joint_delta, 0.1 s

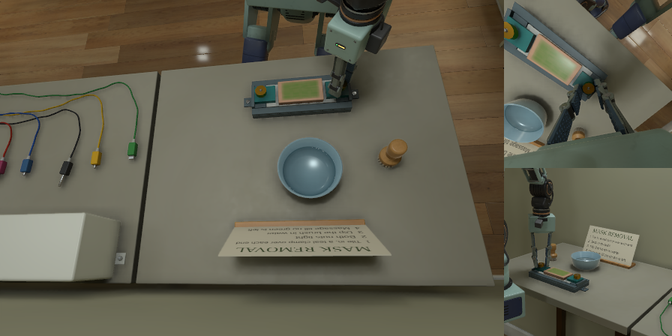R joints -36 10 -5 132 1 38 142, 317 177 59, -1 0 -100, -93 37 1, 31. Torso joints 271. Base. Camera 706 162 594, -27 -21 -94, -27 95 -14

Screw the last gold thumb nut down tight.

R528500533500487499287505 B500500500
